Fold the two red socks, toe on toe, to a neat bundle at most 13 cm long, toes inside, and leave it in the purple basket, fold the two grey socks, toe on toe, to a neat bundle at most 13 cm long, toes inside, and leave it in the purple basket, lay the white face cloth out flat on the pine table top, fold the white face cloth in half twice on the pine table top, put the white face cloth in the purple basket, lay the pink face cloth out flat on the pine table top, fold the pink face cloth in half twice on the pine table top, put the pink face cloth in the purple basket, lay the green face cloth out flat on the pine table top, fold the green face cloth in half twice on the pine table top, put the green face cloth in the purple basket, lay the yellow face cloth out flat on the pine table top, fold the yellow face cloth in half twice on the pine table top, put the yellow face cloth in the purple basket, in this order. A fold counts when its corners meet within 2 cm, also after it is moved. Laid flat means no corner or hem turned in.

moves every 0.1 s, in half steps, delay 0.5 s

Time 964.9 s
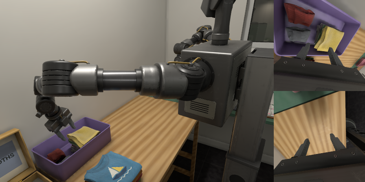C522 R570624549497600502582504443070e618530577 L412628430518593531539465585062e443539368

L504498492495462482500
L506498494495462482500
L506502494495464482503
L508504492495464482500
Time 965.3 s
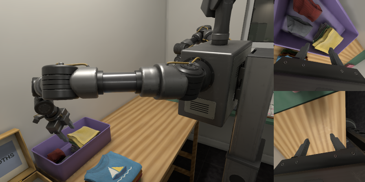C522 R570624549497600502582504443070e618530577 L413628429521592533511465593065e443541367

L508506492495464482500
L508508492493464482500
L508508494493464482500
L508508494493464482504
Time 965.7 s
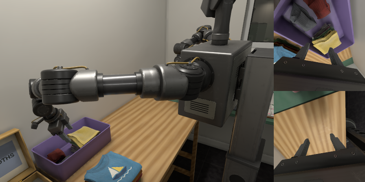C522 R570624549497600502582504443070e618530577 L413628427523591535483469593065e443543365

L508508494495464482500
L508508492495464482500
L506506494495464482500
L506506496495466482500
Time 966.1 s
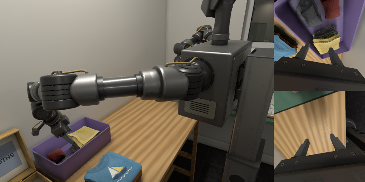C522 R570624549497600502582504443070e618530577 L415629426526589537457477587065e444546363

L504504498496478488500
hold
hold
hold
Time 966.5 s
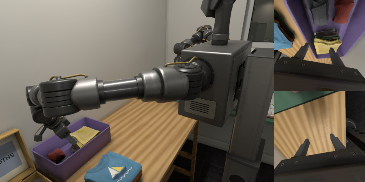C522 R570624549497600502582504443070e618530577 L416631425527588540434487574069e444549360

L498500502506512506497e498492500
L496500504512524510496
L496500504516530513500
L496502506516530513495
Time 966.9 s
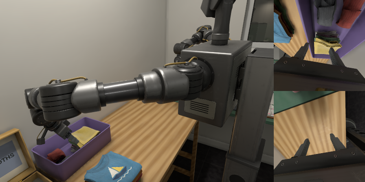C522 R570624549497600502582504443070e618530577 L417631424528586542424493565069e445551358

L494502506515528515500
L492502506515530515497
L492502506516530513500
L494504508516530513496
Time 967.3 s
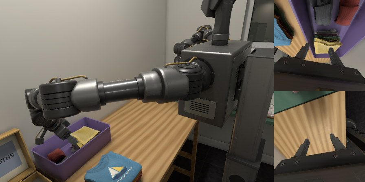C522 R570624549497600502582504443070e618530577 L417631425529586543432487572065e445550358

L494504508516528513500
L494504506516528513497
L494504506516530513500
L494504506515530515497
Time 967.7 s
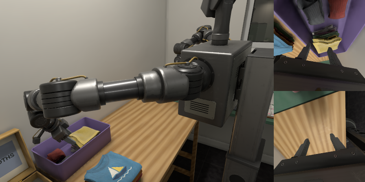C522 R570624549497600502582504443070e618530577 L415632426530584546449473582057e445550359

L494506508517530517500
L494510510521530517497
L496516510521530517500
L498518510521530517496
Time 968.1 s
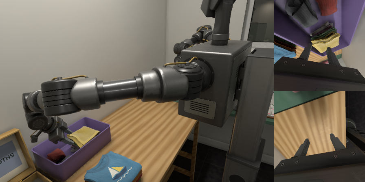C522 R570624549497600502582504443070e618530577 L414633427532581549469460586050e444551362

L496518510521530519500
L496518510521530519497
L498518510521530517500
L498516510521530517497
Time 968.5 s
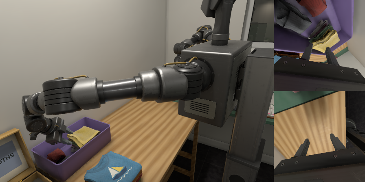C522 R570624549497600502582504443070e618530577 L413634429534578552492447585044e443551365

L498514508521530519500
L500510508519530517500
L500506504514518511500
L500502502506508504500
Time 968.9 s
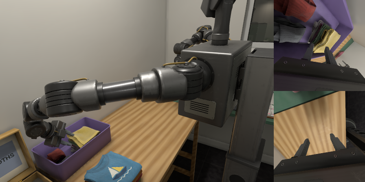C522 R570624549497600502582504443070e618530577 L412638431536575556516436575037e443554367

hold
hold
hold
L498500508500500500503
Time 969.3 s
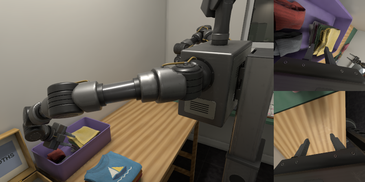C522 R570624549497600502582504443070e618530577 L412640433540571558538430560034e443557370

L495500516500500500506
L491502524
L489502526500500500503
L489504528
L489502530500500500503
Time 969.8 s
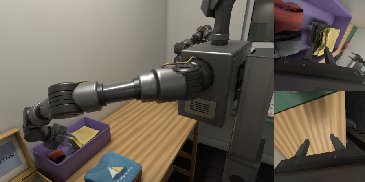C522 R570624549497600502582504443070e618530577 L412641433540571558539429559034e443557371

L489502526
L491502520
L496502512
hold
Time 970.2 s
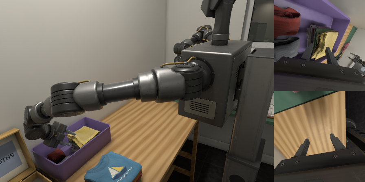C522 R570624549497600502582504443070e618530577 L410641437540571558539429559043e442559375

hold
hold
L504500502
L508500506
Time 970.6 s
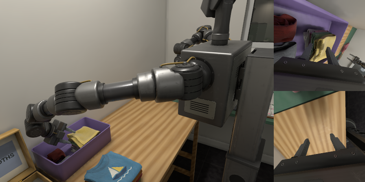C522 R570624549497600502582504443070e618530577 L408641442540571558539429559046e442561382

L510498510
L508498510
L508498508
L508500508
L506500508
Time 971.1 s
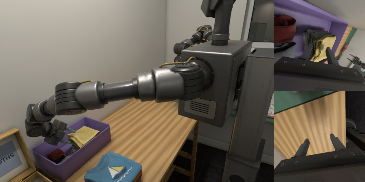C522 R570624549497600502582504443070e618530577 L408642442540571558539429559046e442561382

L504500506
L504500506
hold
L502498502
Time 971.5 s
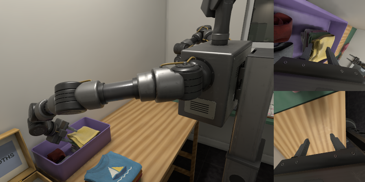C522 R570624549497600502582504443070e618530577 L410641444540571558539429559046e442560382

hold
hold
hold
hold
